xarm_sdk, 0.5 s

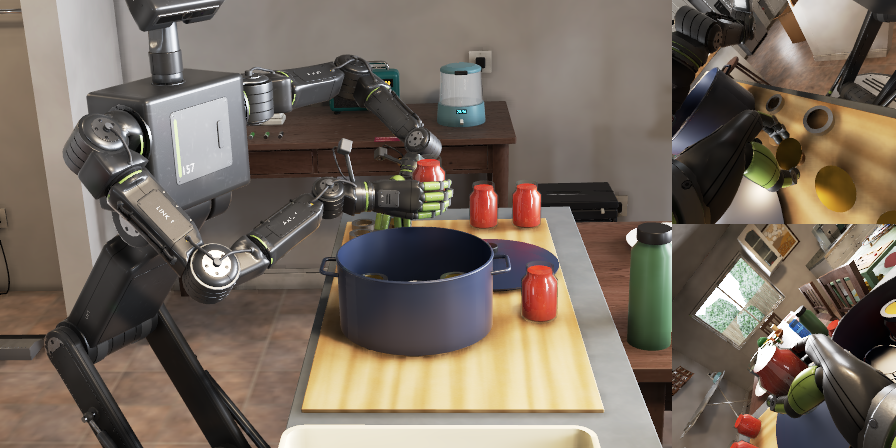R 469 268 1024, 15 98 -8, 99 -15 0, 52, tips 15 11 124, 20 78 125, 4 78 125, -13 80 122, -28 82 109. L 323 335 852, 0 -2 -100, 0 100 -2, 48, tips 15 -16 124, 23 -79 125, 6 -78 125, -10 -40 65, -21 -39 58. Base. Camera 1488 -1437 1634, -56 76 -33, 81 58 -5
right.set_servo_cartesian([469.4, 267.6, 1024.3, 177.3, -85.2, 83.9])
right.set_gripper_position(459)
right.move_thumb(15.4, 11.1, 124.1)
right.move_index(20.4, 77.7, 124.9)
right.move_middle(4.1, 78.1, 125.3)
right.move_ring(-12.7, 80.3, 121.5)
right.move_little(-27.9, 82.1, 109.1)
left.set_servo_cartesian([323.5, 335.3, 851.8, -178.6, 0.2, 179.7])
left.set_gripper_position(422)
left.move_thumb(15.0, -15.5, 124.2)
left.move_index(23.5, -78.5, 125.3)
left.move_middle(6.4, -77.8, 125.3)
left.move_ring(-9.7, -40.3, 64.7)
left.move_little(-21.2, -39.5, 58.3)
base.move(0.0, 0.0, 0.0)

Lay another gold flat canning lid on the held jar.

right.set_servo_cartesian([468.8, 267.4, 1025.2, 177.3, -85.1, 83.9])
right.set_gripper_position(328)
right.move_thumb(15.2, 47.1, 116.2)
right.move_index(20.8, 58.4, 121.5)
right.move_middle(4.0, 67.0, 123.0)
right.move_ring(-12.7, 74.3, 120.5)
right.move_little(-26.3, 78.6, 109.3)
left.set_servo_cartesian([326.4, 333.9, 981.7, -178.7, 0.0, 187.6])
left.set_gripper_position(405)
left.move_thumb(15.1, -16.8, 124.1)
left.move_index(23.1, -77.7, 125.3)
left.move_middle(6.4, -77.4, 125.0)
left.move_ring(-9.7, -40.4, 64.5)
left.move_little(-20.8, -39.6, 58.9)
base.move(0.1, -0.2, 0.0)
